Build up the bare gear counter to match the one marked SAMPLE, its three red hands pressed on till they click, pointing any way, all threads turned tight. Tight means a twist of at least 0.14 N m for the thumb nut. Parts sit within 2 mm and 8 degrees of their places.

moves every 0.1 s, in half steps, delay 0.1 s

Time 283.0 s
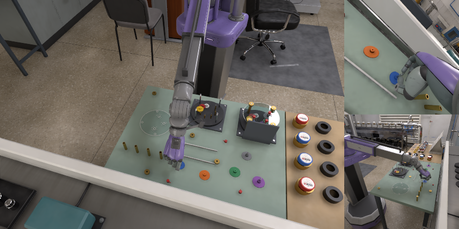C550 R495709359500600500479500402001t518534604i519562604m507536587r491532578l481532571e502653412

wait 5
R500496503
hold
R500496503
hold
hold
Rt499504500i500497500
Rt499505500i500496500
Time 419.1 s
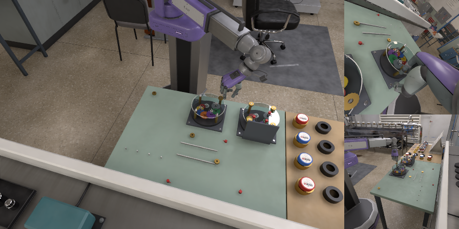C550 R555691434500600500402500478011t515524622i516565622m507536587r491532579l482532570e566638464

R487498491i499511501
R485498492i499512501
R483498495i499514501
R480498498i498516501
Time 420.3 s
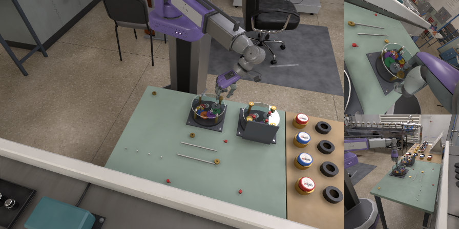C550 R549692434500600500402500478017t515524622i515575623m507536587r491532579l482532570e561638464

R501498514i500495500
R505498512i500494499
R506500511
R509500511i501493499
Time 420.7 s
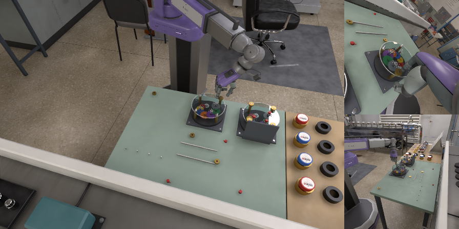C550 R549692436500600500402500478016t515524622i514575623m507536587r491532579l482532570e561638467

R509498508i501492499
R512498505i501491499
R513498503i502490499
R514498499i502489500
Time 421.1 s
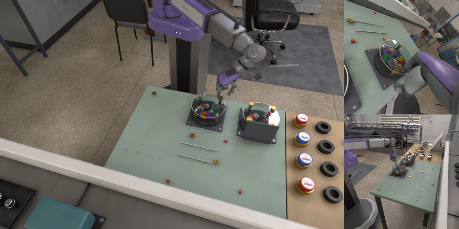C550 R551692438500600500402500478016t515524622i514575623m507536587r491532579l482532570e563639468

R512498495
R511498491i502491499
R507500492
Ri501499500
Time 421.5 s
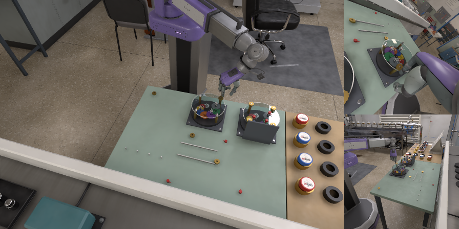C550 R554692437500600500402500479011t515524622i516564622m507536587r491532579l482532570e565639468

Ri500505501
Ri499507501
Ri499508500
R498496499i498509500
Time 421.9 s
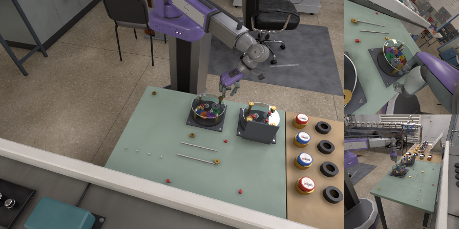C550 R554692437500600500402500478011t515524622i516564622m507536587r491532579l482532570e565639467

R500498494i498510501
R501498490i498511501
R501498487i499511501
R498498485i499512500
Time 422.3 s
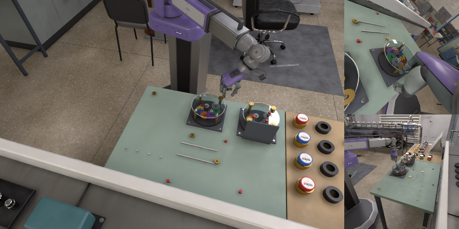C550 R555692436500600500402500478012t515524622i515567623m507536587r491532579l482532570e566639466

R495498485i499512500
R493498486i499513500
R489498488
R486498488i499515500
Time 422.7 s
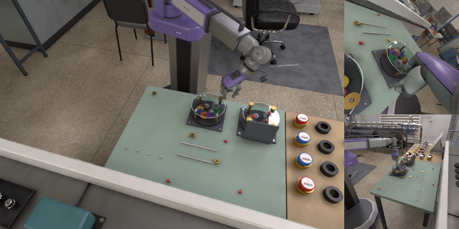C550 R555692433500600500402500478012t515524622i515567622m507536587r491532579l482532570e566639464

R484498491i499516501
R481498494i499518501
R479498497i498519501
R479500503i497517500
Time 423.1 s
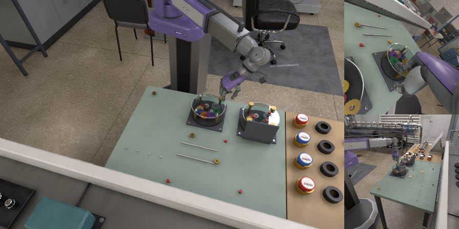C550 R553692431500600500403500478013t515524622i517569623m507536587r491532579l482532570e565638462

R502498504500500500500i497515499
Ri498500500
Ri500490500
Ri501486500
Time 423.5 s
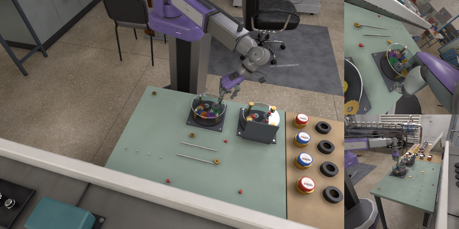C550 R553692432500600500403500477021t515524622i514585623m507536587r491532579l482532570e565638462

Ri501484500
Ri501485499
Ri500485499
Ri500487499
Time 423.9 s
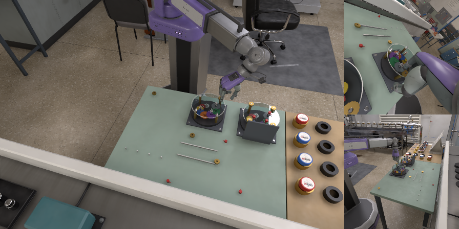C550 R553692431500600500403500477015t515524622i516573623m507536587r491532579l482532570e565639462

hold
R500498503
R503500497i499500500
R502500494500502500500i499503500
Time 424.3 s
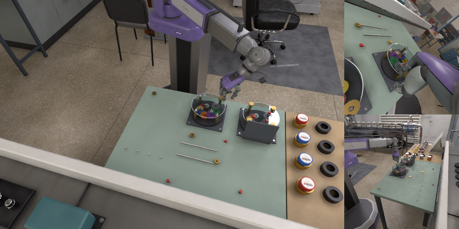C550 R554692431500600500403500477010t515524622i516563622m507536587r491532579l482532570e565639462

R497500497i500506500
R490500505i500506500
R488498508
R486498507i499504501
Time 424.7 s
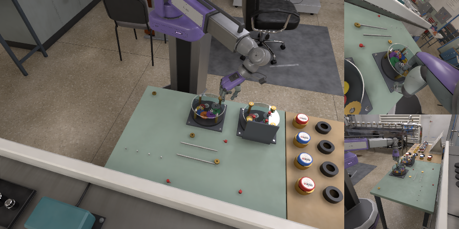C550 R553692431500600500402500478012t515524622i516567622m507536587r491532579l482532570e565639462

R485498505i498506501
R483498507i498508501
R484498510i497512501
R482498514i497515501
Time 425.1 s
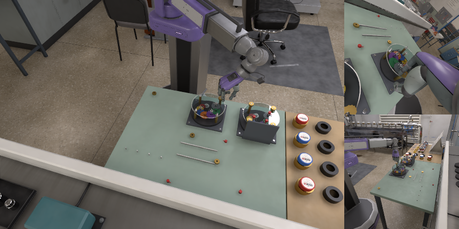C550 R552692431500600500403500478009t515524622i517560622m507536587r491532579l482532570e563639462

R499498502500500500500i496519501
Ri495522501
Ri495523500
Ri496514499
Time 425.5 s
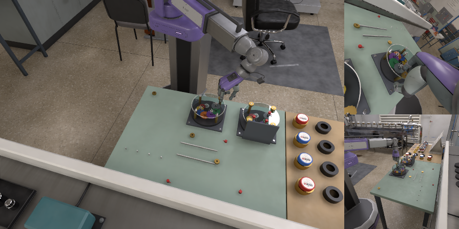C550 R551692431501600500403500477016t515524622i514575623m507536587r491532579l482532570e563639462

Ri499502500
Ri501491500
Ri502488500
hold
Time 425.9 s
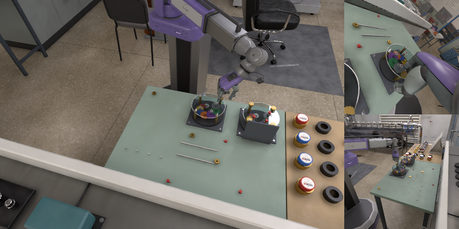C550 R551692431500600500403500478018t515524622i514578623m507536587r491532579l482532570e563639462

Ri501493500
R499498504i501494500
R495498506i501493500
R491498508i500493500
R489498509502502501500i500493500
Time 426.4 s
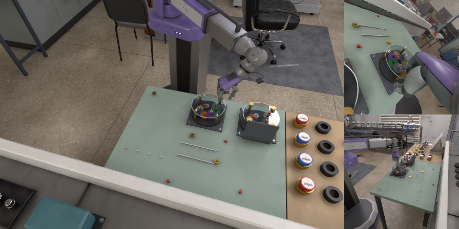C550 R551692431500600500403500477015t515524622i516573623m507536587r491532579l482532570e563639462

R492498512i499494499
R492498515
R493498517
R495498517i499493499
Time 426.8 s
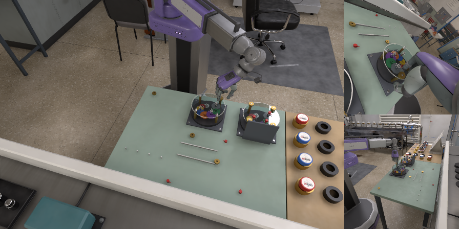C550 R549692433500600500402500478015t515524622i515573623m507536587r491532579l482532570e562639463

R500498516
R502498515i500492499
R505498515
R508498512i501491499
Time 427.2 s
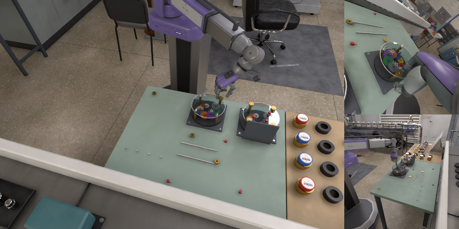C550 R548692435500600500402500478015t515524622i514573623m507536587r491532579l482532570e561639466

R509498511
R512498508
R513498506i501490499
R514498502
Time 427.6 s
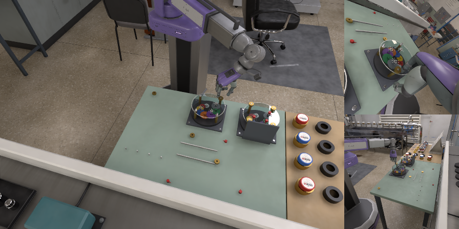C550 R550692438500600501402500478015t515524622i514573623m507536587r491532579l482532570e562639468

R514498499
R514498493
R511500491
R508500488i500499500
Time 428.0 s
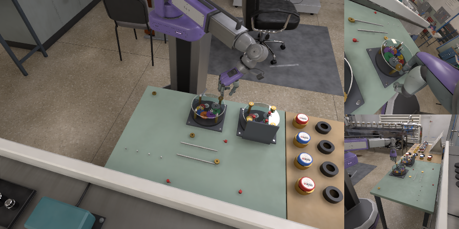C550 R553692438500600501402500479011t515524622i515564622m507536587r491532579l482532570e564639468

R505498488i500502500
R504498490i500504501
R501498490i500506501
R499498489i499507501
